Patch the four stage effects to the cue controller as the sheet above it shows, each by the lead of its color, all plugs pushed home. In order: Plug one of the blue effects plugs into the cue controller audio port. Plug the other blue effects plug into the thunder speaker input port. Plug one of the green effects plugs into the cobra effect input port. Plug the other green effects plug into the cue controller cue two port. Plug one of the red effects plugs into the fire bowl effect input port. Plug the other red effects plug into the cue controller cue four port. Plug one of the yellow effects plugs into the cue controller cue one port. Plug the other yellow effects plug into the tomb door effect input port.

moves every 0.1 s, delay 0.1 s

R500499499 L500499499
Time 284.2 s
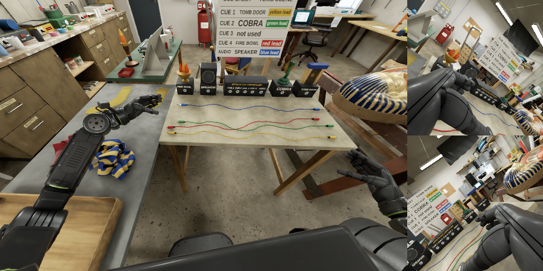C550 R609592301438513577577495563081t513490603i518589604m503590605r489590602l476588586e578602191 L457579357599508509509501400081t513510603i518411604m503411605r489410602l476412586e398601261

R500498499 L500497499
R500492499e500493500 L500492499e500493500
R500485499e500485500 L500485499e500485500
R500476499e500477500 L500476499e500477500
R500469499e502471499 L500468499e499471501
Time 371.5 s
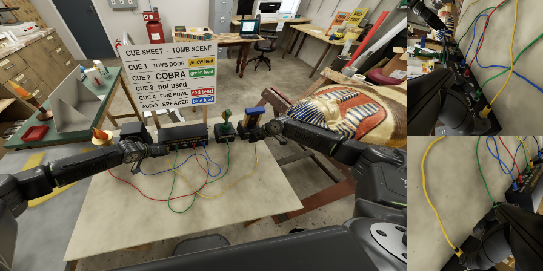C550 R572646365532581549409540494024t512514605i512565605m506536563r492534555l482533550e610575285 L447647342483587546403495474025t512487604i513435605m505464562r492467555l482468550e386577267

R478481453500516501500 L480480454500484500500
R482485462499513501500 L484485463500487500500
R486488471499510501500 L488489472500490500500
R492493481 L492493482
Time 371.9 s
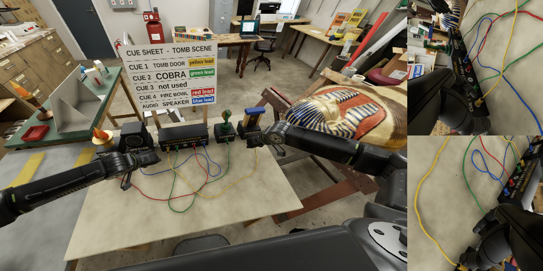C550 R565640350540581543409540510024t512514605i512565605m506536563r492534555l482533550e616572279 L440640328476587543410496458025t512487604i513435605m505464562r492467555l482468550e378576253

R495496490500503500500 L496496490
hold
hold
hold
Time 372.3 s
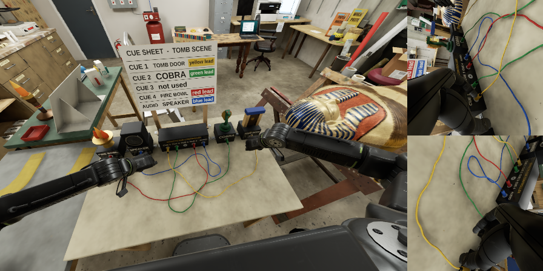C550 R563638346542581541409540515024t512514605i512565605m506536563r492534555l482533550e617571278 L438638324474587541412496453025t512487604i513435605m505464562r492467555l482468550e377575248

hold
hold
hold
hold
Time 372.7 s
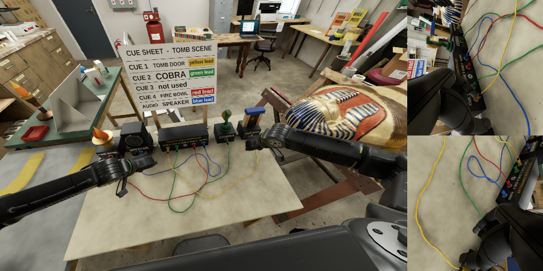C550 R563638346542581541409540515024t512514605i512565605m506536563r492534555l482533550e617571278 L438638323474587541412496453025t512487604i513435605m505464562r492467555l482468550e376575248

hold
hold
hold
hold
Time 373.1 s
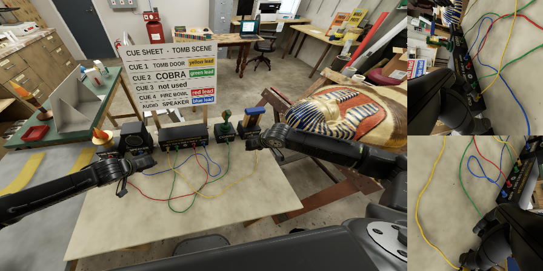C550 R563638346542581541409540515024t512514605i512565605m506536563r492534555l482533550e617571278 L438638323474587541412496453025t512487604i513435605m505464562r492467555l482468550e377575248

done
